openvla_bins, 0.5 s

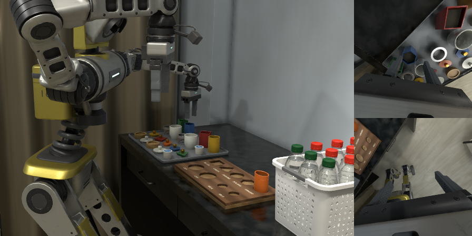R -39 -63 1025, -2 97 24, -15 23 -96, 110. L 64 -15 1989, -2 97 23, -51 19 -84, 55. Base. Camera 576, 2 -97 -24

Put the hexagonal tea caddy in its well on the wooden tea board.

128 128 128 128 128 128 255 125 131 139 129 124 127 128 128 128 128
